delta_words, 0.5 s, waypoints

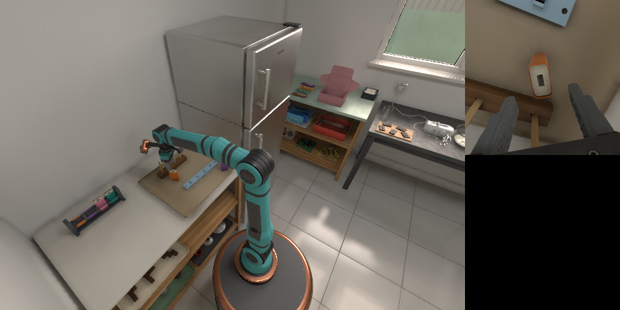R -362 900 906, -1 100 0, -8 0 -100, 57. Base. Camera 1835, 0 67 74, 100 0 0

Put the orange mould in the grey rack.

R right 2 down 67 away 1 tipnear 1 cw 4 tipright 1 B500500500
